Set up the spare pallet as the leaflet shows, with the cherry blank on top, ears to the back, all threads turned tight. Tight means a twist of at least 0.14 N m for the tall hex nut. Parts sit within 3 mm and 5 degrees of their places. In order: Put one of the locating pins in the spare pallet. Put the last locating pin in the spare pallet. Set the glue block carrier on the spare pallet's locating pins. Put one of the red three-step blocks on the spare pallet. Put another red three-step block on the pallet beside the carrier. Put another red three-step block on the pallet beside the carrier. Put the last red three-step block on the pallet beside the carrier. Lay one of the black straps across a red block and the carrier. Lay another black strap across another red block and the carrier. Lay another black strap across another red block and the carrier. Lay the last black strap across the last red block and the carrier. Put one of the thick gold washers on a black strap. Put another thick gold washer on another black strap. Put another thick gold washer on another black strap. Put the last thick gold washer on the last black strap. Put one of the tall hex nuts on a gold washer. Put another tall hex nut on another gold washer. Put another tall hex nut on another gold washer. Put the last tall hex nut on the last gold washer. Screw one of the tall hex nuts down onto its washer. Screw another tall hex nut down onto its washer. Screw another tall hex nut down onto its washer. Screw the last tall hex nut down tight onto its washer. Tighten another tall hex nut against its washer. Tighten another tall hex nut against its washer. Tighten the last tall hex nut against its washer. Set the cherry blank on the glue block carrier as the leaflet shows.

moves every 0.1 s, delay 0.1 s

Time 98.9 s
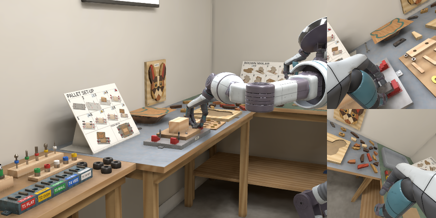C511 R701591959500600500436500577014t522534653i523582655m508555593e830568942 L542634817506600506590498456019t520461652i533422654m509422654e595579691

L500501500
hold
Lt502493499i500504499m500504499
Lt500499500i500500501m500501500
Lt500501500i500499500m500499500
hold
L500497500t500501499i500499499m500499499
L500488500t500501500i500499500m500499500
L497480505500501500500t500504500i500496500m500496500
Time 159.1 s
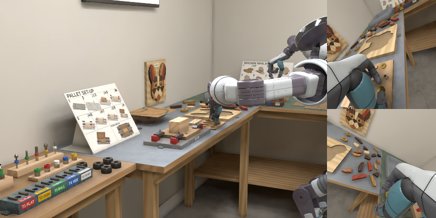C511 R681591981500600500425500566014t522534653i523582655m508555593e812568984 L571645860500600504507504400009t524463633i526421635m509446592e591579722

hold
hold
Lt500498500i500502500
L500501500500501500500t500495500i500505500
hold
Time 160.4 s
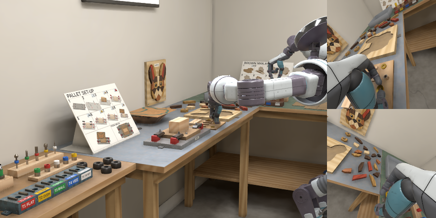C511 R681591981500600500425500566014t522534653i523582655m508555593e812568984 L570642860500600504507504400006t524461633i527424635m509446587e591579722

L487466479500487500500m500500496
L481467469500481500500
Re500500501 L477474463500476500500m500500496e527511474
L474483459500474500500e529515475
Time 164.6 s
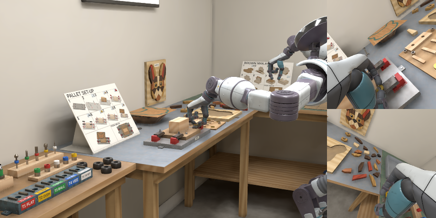C511 R681591981500600500425500566014t522534653i523582655m508555593e812567984 L540635813497600502583504445007t525461633i527423635m509444579e621589698

L509481514500506500500t500501500m500501507
L518482527500513500500i499498500m500500507
L526489539499523500500i499500500m500500508
L530496547499531500500m500500507
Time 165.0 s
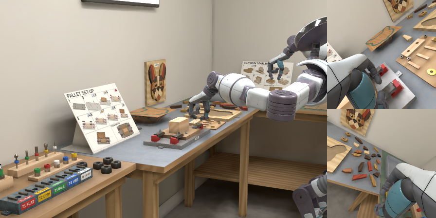C511 R681591981500600500425500566014t522534653i523582655m508555593e812568984 L544629819497600503578504438010t525463633i527420635m509446585e618589700

L531505549500535500500m500500506e474490518
L530512547501535499500e473492520
L526521541501531499500
L520528533500524499500
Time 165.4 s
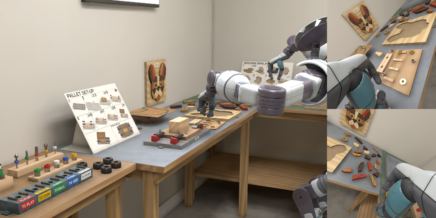C511 R681591981500600500425500566014t522534653i523582655m508555593e812568984 L556630838498600503542504409009t525463633i526421635m509445592e608584707

L512527519500514499500
L504520507
L501511500
L501504499501500500500
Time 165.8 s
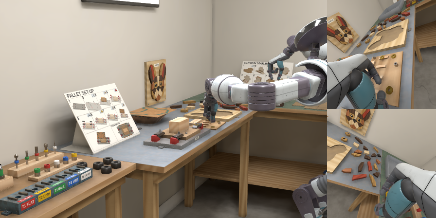C511 R681591981500600500425500566014t522534653i523582655m508555593e812568984 L562639847499600503520503402009t525463633i526421635m509445592e601582712

hold
hold
L505504503
L509508505
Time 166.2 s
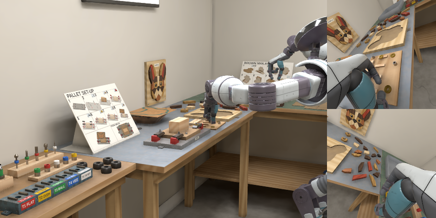C511 R681591981500600500425500566014t522534653i523582655m508555593e812568984 L562640847499600504520504402009t525463633i526421635m509445592e602582712

L509512504
L505513502
L503512501
L501508501
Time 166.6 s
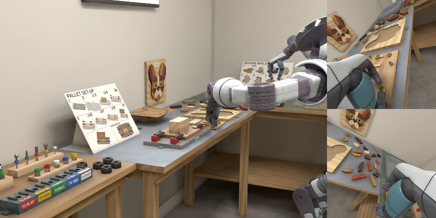C511 R681591981500600500425500566014t522534653i523582655m508555593e812568984 L565645848499600504520504402009t525463633i526421635m509445592e601582713

L500504500
Lt499500500
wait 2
Lt500497500i501503500
Lt500496500i501505500
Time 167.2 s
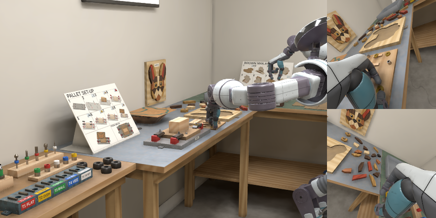C511 R681591981500600500425500566014t522534653i523582655m508555593e812568984 L566646848499600504520504402009t524463633i526421635m509445592e601582713

hold
Lt500497500i500501500
Lt500500499i500501499
Lt500498498i500503498m500500497
Lt501496498i501505498m500501496
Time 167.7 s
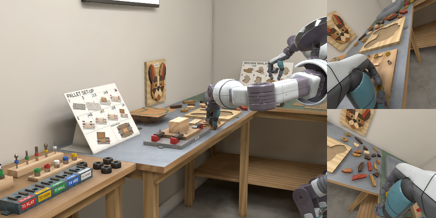C511 R681591981500600500425500566014t522534653i523582655m508555593e812568984 L566646848499600504520504402006t524460633i527424635m509445592e601582713

hold
L500498500m500500496
L500493500i500506498m500500496
L500486499m500500496
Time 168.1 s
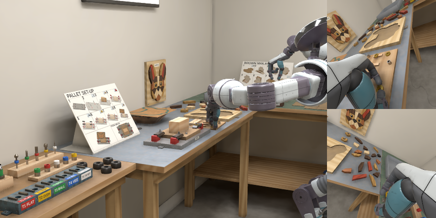C511 R681591981500600500425500566014t522534653i523582655m508555593e812568984 L566646848499600504520504402005t525460633i527424635m509446587e601582713

L499478498t500495498i501506498m500500496
L495467492500498500500
L490458483500495500500m500500496
L484458473500491500500e518508486
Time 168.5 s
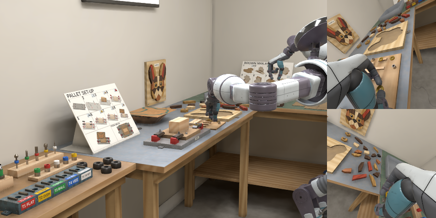C511 R681591981500600500425500566014t522534653i523582655m508555593e812568984 L564635846499600504522504403005t525461633i527425636m509446582e602582712

L480463465500488500500e522512483
L477471460500486499500m500499498e523513483
L475476457500485499500e523511484
L474483455499484500500e522511486
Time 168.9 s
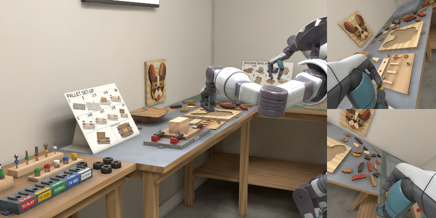C511 R681591981500600500425500566014t522534653i523582655m508555593e812568984 L557622834498600504536505407005t525461633i527425636m509446580e611586705

L473486455499484500500e521512487
L472489454499484500500
L473492453499484500500
L473495452499484501500
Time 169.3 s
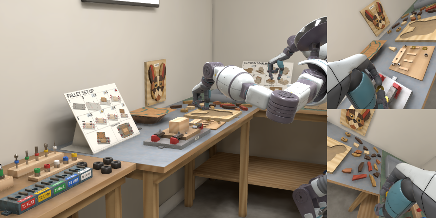C511 R681591981500600500425500566014t522534653i523582655m508555593e812568984 L545615813498600504558504419006t525461633i527425636m509445579e620590699

L472497453500485501500e518508491
L472500453500485501500e516510493
L472503453499484500500e513506494
L472506453499484500500e513505494
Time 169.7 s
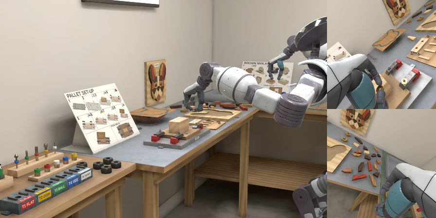C511 R681591981500600500425500566014t522534653i523582655m508555593e812568984 L533614793497600504575504434006t525461633i527425636m509445579e627594695

L473509453499485501500e512503495
L473514455499486501500e512504495
L474520457499488501500e510504496
L478526465500492501500e510504496
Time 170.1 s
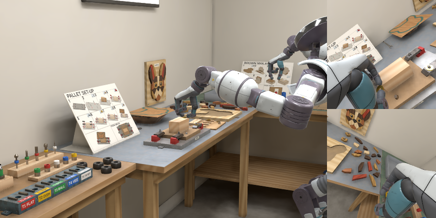C511 R681591981500600500425500566014t522534653i523582655m508555593e812568984 L522619774497600502587504451006t525461633i527425636m509445579e632595693

L485530474499495500500e508504497
L491525486
L497518495
L500510499
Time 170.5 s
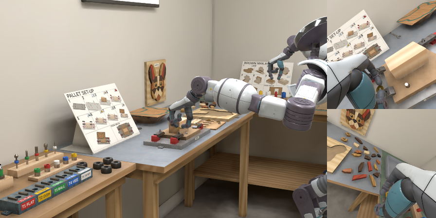C511 R681591981500600500425500566014t522534653i523582655m508555593e812568984 L516630764497600502590503456006t525461633i527425636m509445579e635597692

L500504501500500501500
L500500500
L500500500
hold
